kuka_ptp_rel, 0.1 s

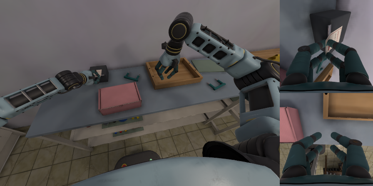R joints 84 53 -66 107 88 -106 140, 470 -221 181, 8 1 -100, 5 -100 0, 20, tips 19 -18 131, 19 18 131, -19 18 131, -19 -18 131. L joints 77 53 -89 101 -135 41 59, 641 174 84, 74 -25 -62, 64 -3 77, 0, tips 19 8 130, 19 -3 129, -19 -6 130, -19 5 130. Torso joints 600. Base. Camera 128 -16 512, 60 -13 -79, -21 -98 0

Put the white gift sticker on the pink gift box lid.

R: PTP_REL {A1 -0.02, A2 -0.01, A3 -0.02, A4 -0.07, A5 -0.02, A6 0.02, A7 -0.06}
R: GRIP(20.5)
L: PTP_REL {A1 0.45, A2 0.11, A3 0.31, A4 0.42, A5 0.63, A6 0.67, A7 -0.29}
L: GRIP(0.3)
